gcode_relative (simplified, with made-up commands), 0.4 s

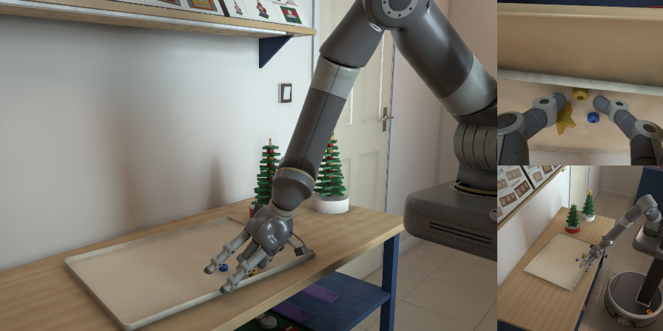R 449 325 35, 47 6 -88, -13 99 0, 35, tips 0 -31 176, 30 124 157, 0 28 178, -30 125 157. Base. Camera -318 916 482, 78 -59 -20, -60 -80 -1

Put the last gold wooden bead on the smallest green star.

G91 G1 X0.1 Y-0.4 Z-6.8 A0.0 B0.0 C0.0 S20.0
M100 (thumb) 0.0 5.6 -0.1
M100 (middle) 0.0 -5.8 0.0
